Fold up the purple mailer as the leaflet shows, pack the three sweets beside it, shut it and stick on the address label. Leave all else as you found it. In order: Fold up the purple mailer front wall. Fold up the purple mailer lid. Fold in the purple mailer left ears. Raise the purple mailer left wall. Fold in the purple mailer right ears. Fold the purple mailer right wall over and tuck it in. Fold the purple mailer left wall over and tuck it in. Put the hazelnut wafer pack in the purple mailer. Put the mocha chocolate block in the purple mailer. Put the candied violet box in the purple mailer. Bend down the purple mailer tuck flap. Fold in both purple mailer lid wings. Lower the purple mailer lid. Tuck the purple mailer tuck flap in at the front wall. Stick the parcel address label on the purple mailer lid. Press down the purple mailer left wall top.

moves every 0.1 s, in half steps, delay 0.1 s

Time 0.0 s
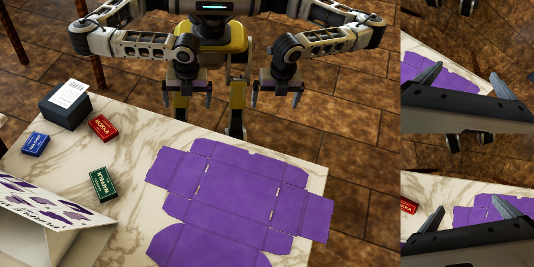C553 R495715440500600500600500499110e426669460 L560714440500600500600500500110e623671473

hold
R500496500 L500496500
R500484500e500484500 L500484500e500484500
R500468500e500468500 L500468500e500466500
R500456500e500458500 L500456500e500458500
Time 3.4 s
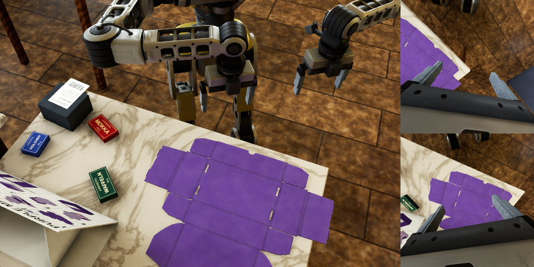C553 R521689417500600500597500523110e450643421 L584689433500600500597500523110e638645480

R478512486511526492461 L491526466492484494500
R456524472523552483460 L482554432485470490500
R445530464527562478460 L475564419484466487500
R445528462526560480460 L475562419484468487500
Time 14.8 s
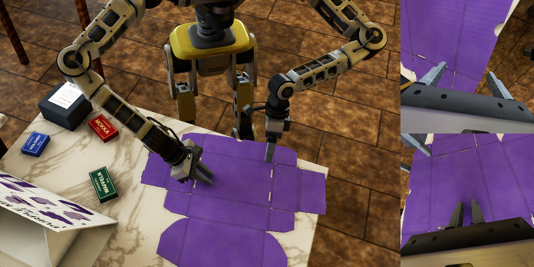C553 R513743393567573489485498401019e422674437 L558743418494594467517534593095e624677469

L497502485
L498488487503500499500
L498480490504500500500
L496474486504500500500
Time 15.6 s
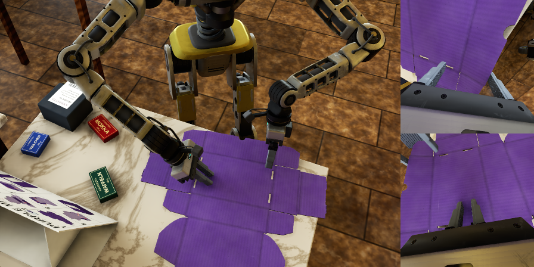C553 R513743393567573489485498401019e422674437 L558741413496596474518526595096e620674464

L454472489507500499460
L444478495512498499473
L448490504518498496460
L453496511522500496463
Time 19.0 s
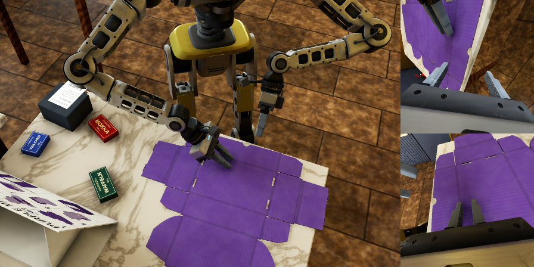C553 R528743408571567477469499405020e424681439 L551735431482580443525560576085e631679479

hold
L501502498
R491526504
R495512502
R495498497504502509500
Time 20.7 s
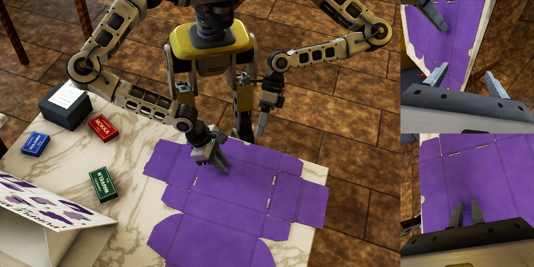C553 R525743404555581480468499405019e429675433 L552735432481579442525561575085e632679479

R512520538
R512520538
R511520540
R512518538
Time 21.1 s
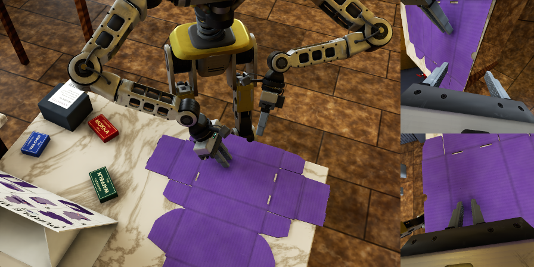C553 R527743409555581480468498405019e429677434 L552735432481579442525561575085e632679479

R507518529
hold
hold
hold
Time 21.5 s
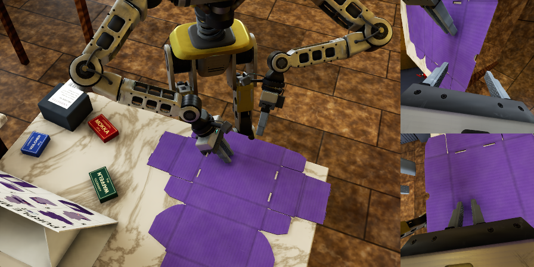C553 R528743412555581480468499405019e429679435 L552735432481579442525561575085e632679479

R502522513 L499518481503502499500
R502524513 L496536464508506498497
R502526513 L492538460511508497500
L493532462508506498500
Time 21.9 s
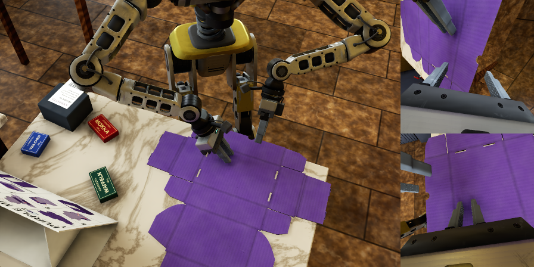C553 R528743412555581480468498405019e429679435 L551740427480581445528558576082e630679477

L494520469503502499497
L493506478500500500494
L496494486
L498488490500500500493
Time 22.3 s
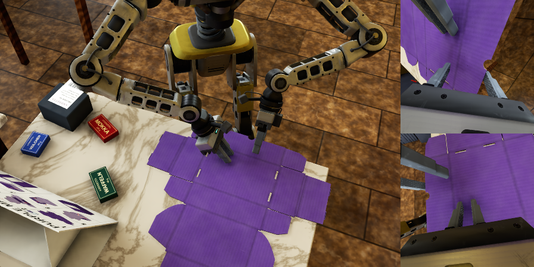C553 R528743412555581480468498405019e429679435 L550744422480583448530556577076e627679473

L498482492
L495476488497500501489
R502526513 L496474486495500502500
L494476481494500503486
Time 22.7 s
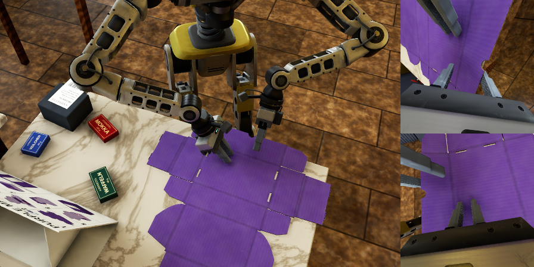C553 R528743412555581480468498405019e429679435 L550740421481583448530555578061e627678472

L493482478494500503500
L493490476492500502486
L492496473491500504500
L491502475494500503500
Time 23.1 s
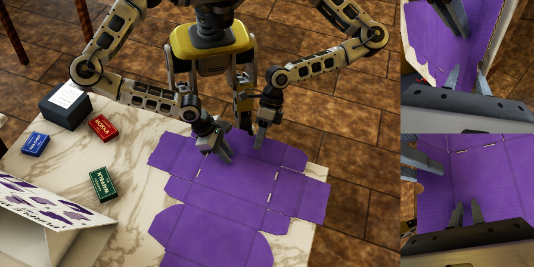C553 R528743412555581480468498405019e429679435 L548737418479580444529559575035e626677471

L494502481
L497500489497500501500
L498498495
hold
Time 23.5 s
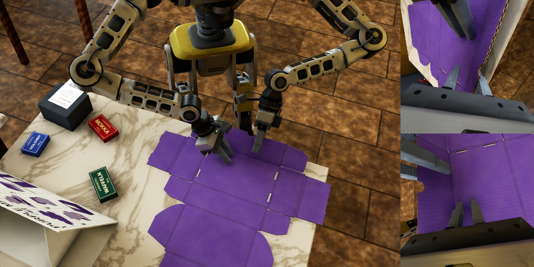C553 R528743412555581480468498405019e429679435 L547738415478579443529561574034e625678471

L499500497499500502489
L502504501
L504508505500500500478
L505510507
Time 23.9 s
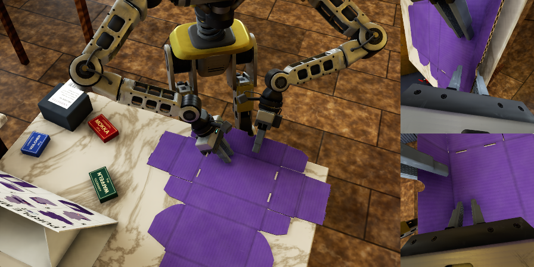C553 R528743412555581480468498405019e429679435 L548739416478579443528561574014e626678471

L504508505
hold
hold
hold
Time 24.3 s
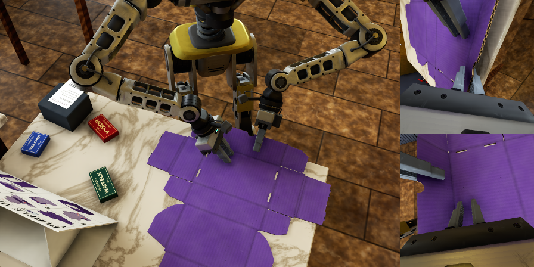C553 R528743412555581480468498405019e429679435 L548740417478579443528562574013e626679473

L501500498500502500487
hold
hold
hold
R497512514
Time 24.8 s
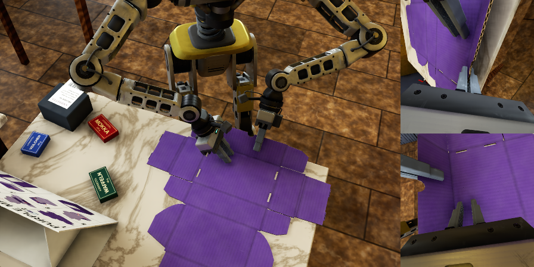C553 R528743412555581480468498405019e429679435 L548740417477579443529562573003e626679473

R487486516e487482500
R468458510503496499500
R446432496500490496500
R428430487501486494500 L501502498509498496500e492484485
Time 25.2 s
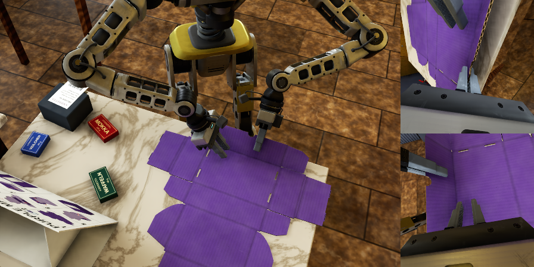C553 R524739414555582482469500405020e426675435 L548740417477578442529562573003e627679473

R421434478499484493500 L498500495523498492500
R420444467499484493503 L498498495532498487500
R422458452499484493500 L498498495534500487500
R424468439499482493504 L498498495535500485500
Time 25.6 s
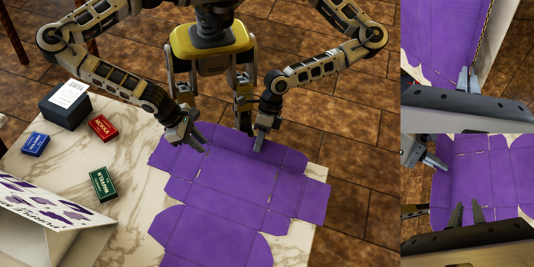C553 R505723408561578489481501402023e411662445 L548739416482588456532547582003e624674467

R424474435499482493500 L497498494535500485500
R422476434500482491500 L494498494532496487500
R422476434498482490500 L491498500528488490500
R425476433498482492505 L486500504523478492500
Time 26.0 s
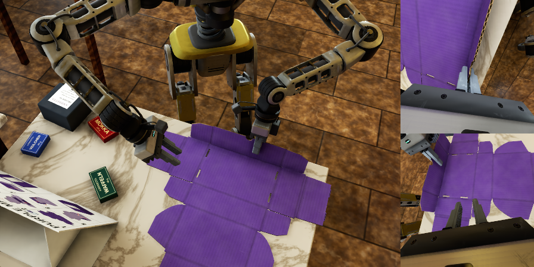C553 R488717393567574497494501400026e407660449 L547738415492597478534523591003e616669459

R426478431498482492500 L484502509516470495500
R442484447498486495500 L481502510513468498500
R474492477 L479502509513466498500
L477502508512466499500
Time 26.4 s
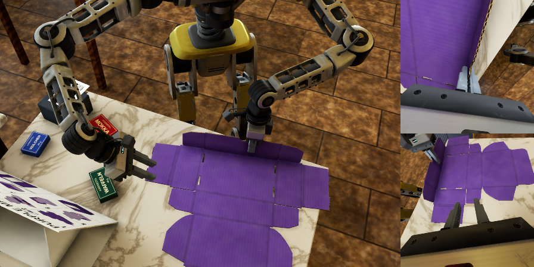C553 R475713381571571504505500400031e410662445 L544738416498599488516512598003e608669455

R500502500 L478502507512466499500
L477502506512466499500
L477500501511468501500
L478500499511468501500
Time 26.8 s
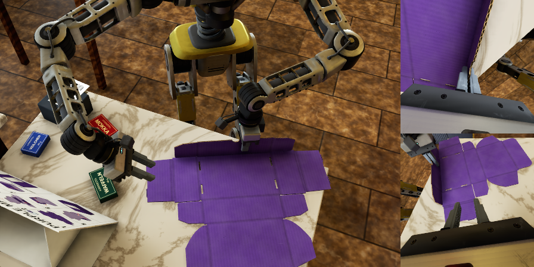C553 R474713380570571504505500400031e411662445 L538738418500600497487503599003e602671452

R500500500 L478502499510468503500
L482502500508476502500
L489502499505488503500
L498500499502494501500
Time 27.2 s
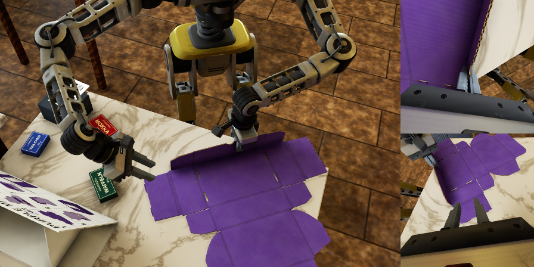C553 R474713380570571504505500400031e411662445 L534738417499600502468498595003e597672451

L500500500502498501500
hold
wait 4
L501502503
hold
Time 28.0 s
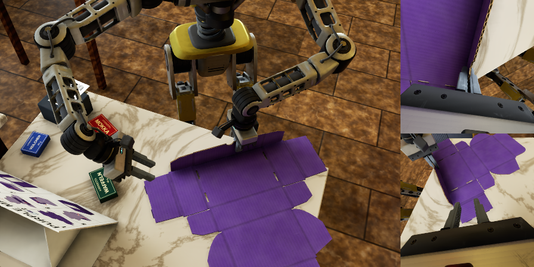C553 R474713380570571504505500400031e410662445 L534738417499600503467497594003e596673451

hold
hold
L490500497509486505500
L480500494517472507500
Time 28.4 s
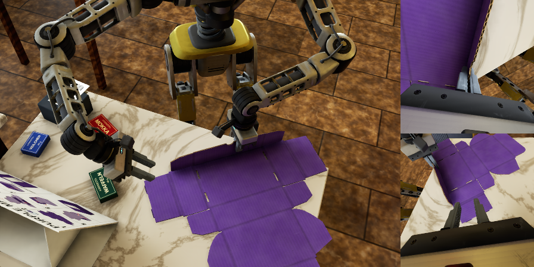C553 R474713380570571504505500400031e411662445 L534738417499600503467497594003e597673451

L478502491519468510500
L481502490519468510500
L481502490518468512500
L481502490516468513500
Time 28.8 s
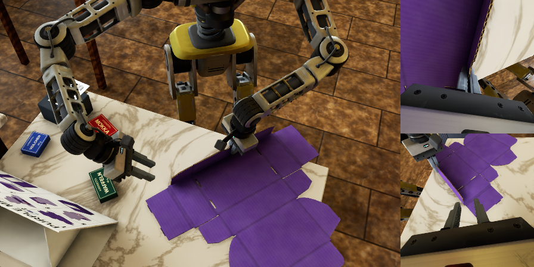C553 R474713380570571504505500400031e410662445 L529738415490598516445481582003e592675450

L480502487516468513500
L480502487515470515500
L484502487514468516500
L484502487514468516500
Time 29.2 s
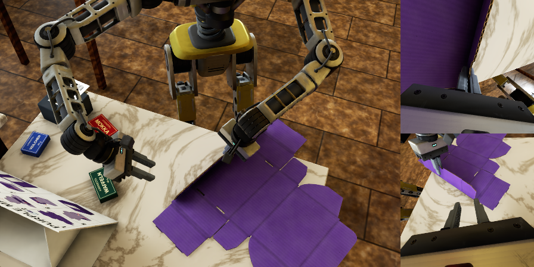C553 R474713380570571504505500400031e411662445 L525738412475594523431466564003e589677450

L485502485511468517500
L485502485511468517500
L487504486510470519500
L488504484509470521500
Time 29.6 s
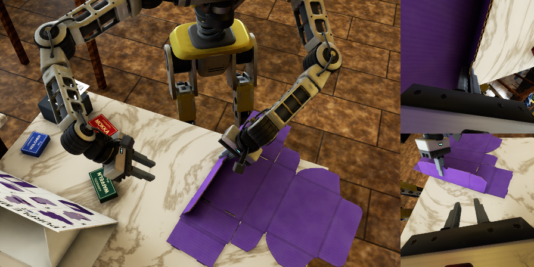C553 R474713380570571504505500400031e411662445 L521739409458588523423452542003e589681452

L488504484508468520500
L489502487506468519500
L489502487505468521500
L490502485504468522500
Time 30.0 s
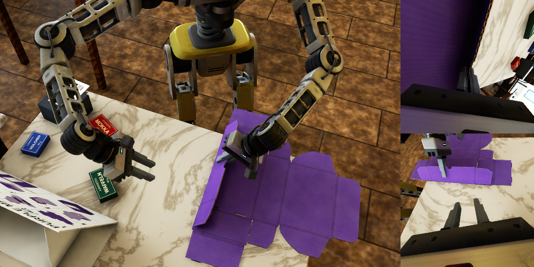C553 R474713380570571504505500400031e411662445 L519739406444581517423441523003e593686455

L492504485502468522500
L494504486502470522500
L493504487500470521500
L494504486499468520500
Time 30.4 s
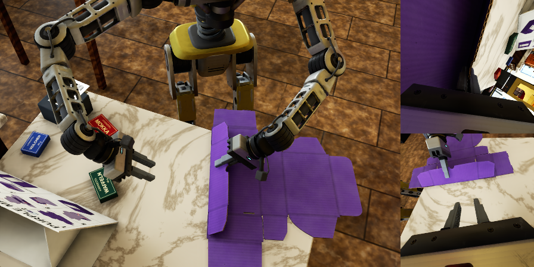C553 R474713380570571504505500400031e411662445 L518740403428569502431428501003e597692460

L494504486498466517500
L495504484499464511500
L494504486499464502500
L495502484501464494500
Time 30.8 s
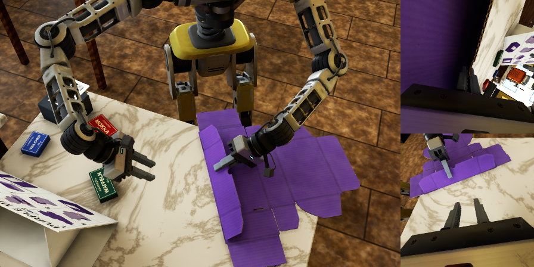C553 R474713381570571504505500400031e411662445 L517740399425564482438423485003e601696465

L495500484503464490500
L498498483505466487500
L500498482508468486500
L501496480508468486500
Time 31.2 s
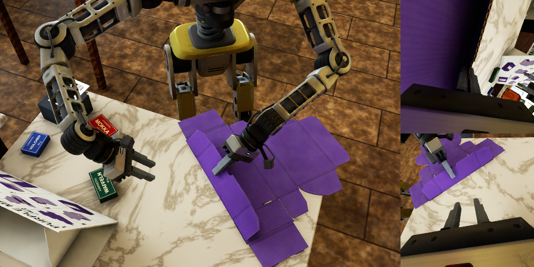C553 R474713380570571504505500400031e411662445 L516740396438571466438429466003e603694464

L503498481510466485500
R502500501501500498500 L505498482512466486500
R512504507501500494500 L506496480511466488500
R526508511499500488500 L509498480511466488500
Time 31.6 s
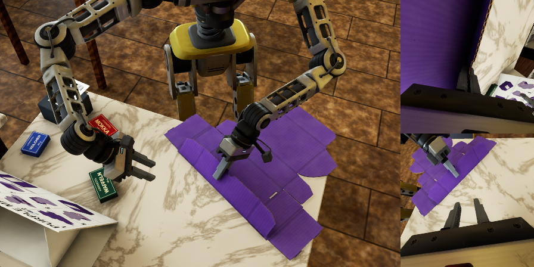C553 R474713381571571504505500400031e411662445 L517739392454579459441438448003e598692461

R531508514500500487500 L510498481512468490500
R530508516500500487500 L510498481512468490500
R530510516500500487500 L512498482514466491500
R530508516501500485500 L512498482515466492500
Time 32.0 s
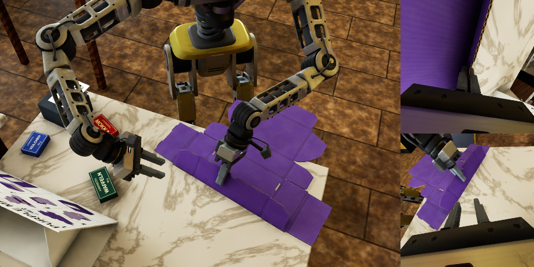C553 R481715384578563504505500400031e410664446 L520739387473587458453450427003e591690457

R531508514501500485500 L514498482515468492500
R531508514500500487500 L514498482515468492500
R530508516500500487500 L516498483516468495500
R530508516500500487500e503510499 L516498483515468497500
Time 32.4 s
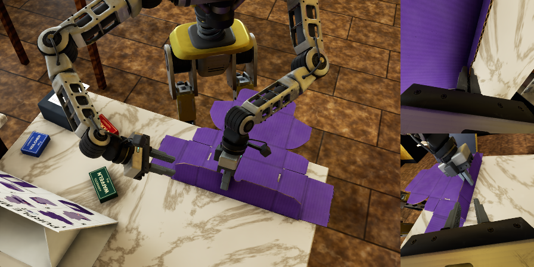C553 R488717387584554504505500400031e410667447 L523738383489593464471463412003e582686453

R531508514500500487500e503508499 L517500484515468497500
R531508514500500487500 L517500484517468498500
R526508514500500487500 L519498485516468499500
R523508512501500489500 L516498488513472500500
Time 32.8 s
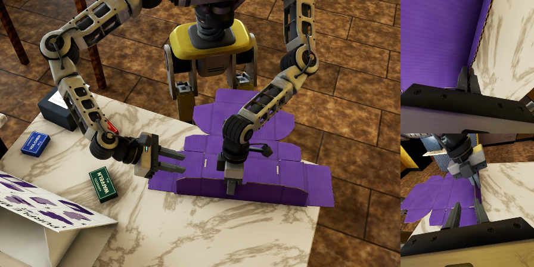C553 R495719391589545505505500400031e411670447 L527738380498597475494475403003e573682450

R516504508502500492500 L511498492509482500500
R509502505500500496500 L504500497504492500500
hold
hold
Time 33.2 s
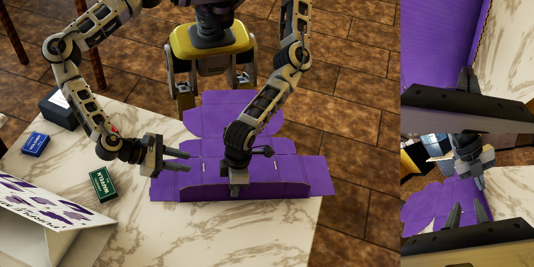C553 R498719392591541505505500400031e412672447 L529738379501598482505482402003e567678449

hold
hold
R520536501499500502500
R541570504500500504500
R546582502
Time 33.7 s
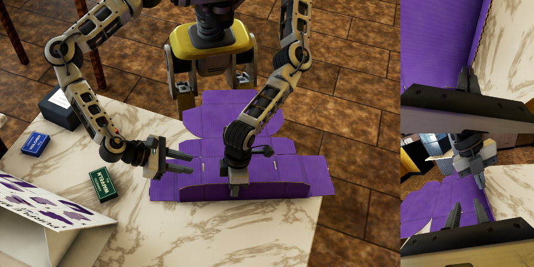C553 R501725393591541505505500400031e413674446 L529738379501598481505481402003e567678449

R542576497501502503500
R532564492
R520552488
R510542490
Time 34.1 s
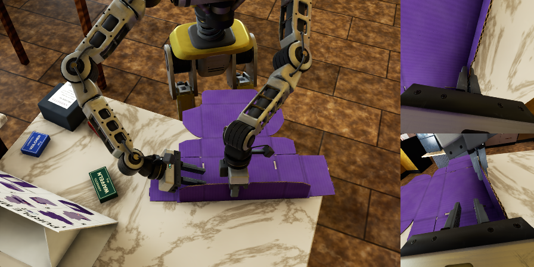C553 R509740391590543504505501400031e422683443 L529738379501598481505481402003e567678449

R505534496 L498500499
R504528502 L494502499
R502528508503498504500 L494502499501502503537
L494500499
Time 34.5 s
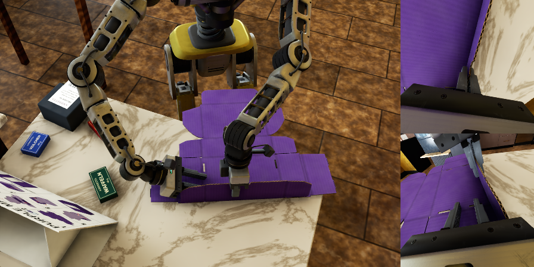C553 R509742389591541503504499400031e426686442 L530738379502598481506481402003e567678449

L496494500499500502540
L502484501499500502539
L503474504500500500539
L501448507500500500500
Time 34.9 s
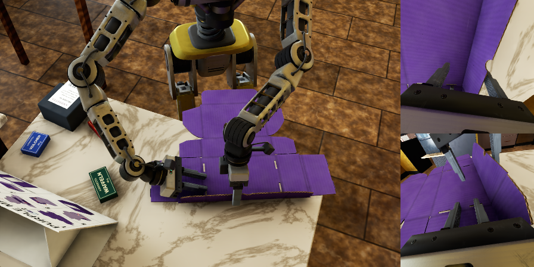C553 R509743390591541504504499400031e426687442 L529735379501598481505481402089e569678449

L505428512498504499477
L530436507485516499500
L554454504474528498500
L576472502464538495470
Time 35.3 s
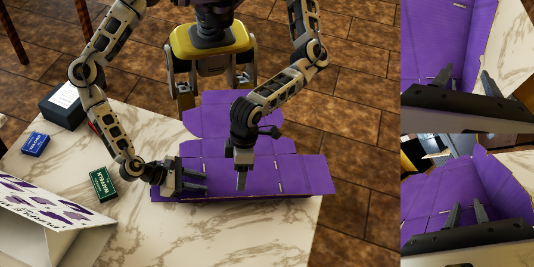C553 R509742390591540504505499400031e426687442 L533722382500596472497472404067e579676448

L591486499454548494500
L600494499447554492470
L599498505446556492500
L595502517446556492493e632506609
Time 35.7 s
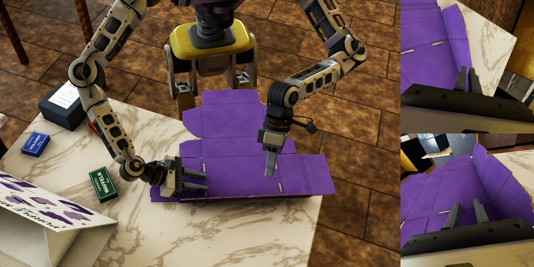C553 R509742390591541504505499400031e426687442 L553718382489580441463442428006e609681459

L591508530447554492500e619496622
L584512542446554494500e598488627
L575518555449552493500
L565524566451550494500
